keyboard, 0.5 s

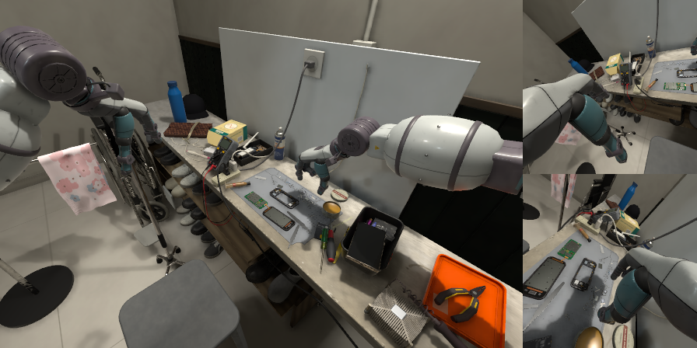R 168 499 609, 2 100 1, -60 0 80, 48, tips 22 12 152, 21 107 155, 8 54 93. L -299 299 491, 0 100 0, -8 0 -100, 119, tips 22 14 152, 30 -130 154, 6 -130 154. Camera 574, 0 60 80, 100 0 0

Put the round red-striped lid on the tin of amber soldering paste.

R> d88 f27 w10 i1 e7 l3 x7 thumb 0 5 0 index 0 -7 -1 middle 0 0 -1
